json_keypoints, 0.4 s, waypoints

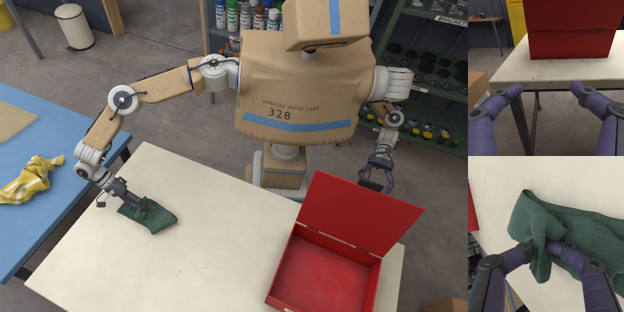R 335 -525 35, 24 68 -70, -24 -65 -72, 2, tips 0 -12 145, 0 6 143. L 200 310 74, 93 -33 -17, -33 -94 1, 58, tips 0 38 146, 0 -37 147. Base. Camera 802 -157 1025, -59 -5 -80, -9 100 1
{"right": {"points": [306.7, -606.6, 118.2, 337.9, -518.2, 42.5, 332.8, -532.3, 27.0], "thumb": [0.0, -12.3, 144.6], "index": [0.0, 5.9, 142.8]}, "left": {"points": [88.2, 349.3, 94.5, 186.6, 272.8, 74.7, 212.7, 346.5, 73.8], "thumb": [0.0, 38.0, 145.7], "index": [0.0, -36.8, 146.5]}, "base": [0.0, 0.0, 0.000]}

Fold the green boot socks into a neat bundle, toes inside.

{"right": {"points": [307.3, -604.3, 126.2, 342.8, -504.8, 62.3, 329.1, -543.0, 21.3], "thumb": [0.0, -26.7, 145.9], "index": [0.0, 27.0, 147.0]}, "left": {"points": [88.1, 348.7, 95.4, 186.5, 272.2, 75.0, 212.4, 346.3, 73.7], "thumb": [0.0, 38.8, 145.6], "index": [0.0, -37.5, 146.1]}}
